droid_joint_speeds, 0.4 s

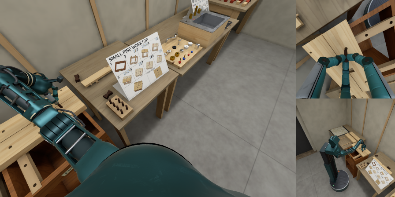R joints -54 62 58 -37 -100 -125, 475 440 188, 0 0 -100, -97 23 0, 5, tips 0 -9 151, 10 6 152, -10 6 151. Torso joints 633. Base. Camera 102 -3 698, 58 -3 -82, -6 -100 0

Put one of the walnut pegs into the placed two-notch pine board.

[-0.02, 0.00, -0.08, 0.02, 0.08, 0.02, 0.86, 0.000, 0.000, 0.000, 0.000, 0.000, -0.003, 0.000, 0.000, 0.000, 0.000, 0.000, 0.000, 0.000]
